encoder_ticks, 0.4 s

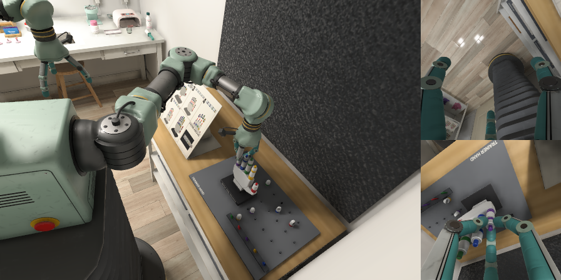R joints 92 27 95 116 60 102 49, 155 -600 184, 0 0 -100, 73 -69 0, 10, tips 0 -14 144, 11 6 144, -11 7 145. L joints 111 10 -96 88 -104 107 -48, 482 -12 337, 0 0 -100, 0 -100 0, 142, tips 0 82 147, 71 -41 147, -71 -41 147. Torso joints 401. Base. Camera -326 -276 820, 65 -26 -71, -27 -96 11
3090,2354,3132,3370,2731,3203,2604,10,0,-14,144,11,6,144,-11,7,145,3309,2164,952,3045,867,3269,1500,142,0,82,147,71,-41,147,-71,-41,147,401,0,0,2048

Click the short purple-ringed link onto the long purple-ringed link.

3076,2358,3146,3362,2744,3203,2608,32,0,16,123,-25,-13,112,25,-15,111,3309,2158,951,3039,868,3270,1498,142,0,82,147,71,-41,147,-71,-41,147,401,0,0,2048
